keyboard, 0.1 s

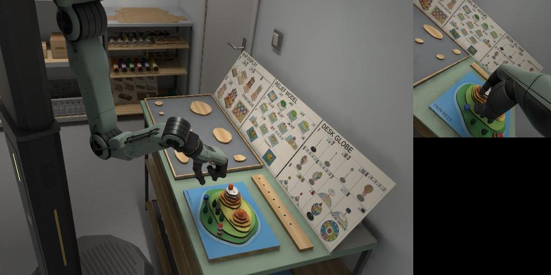R 72 763 944, 5 100 2, 89 -5 45, 13, tips 19 33 148, 20 79 151, 8 52 86, -14 49 79. Base. Camera 904, 5 54 84, 100 -8 0

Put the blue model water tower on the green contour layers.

> middle 0 0 1
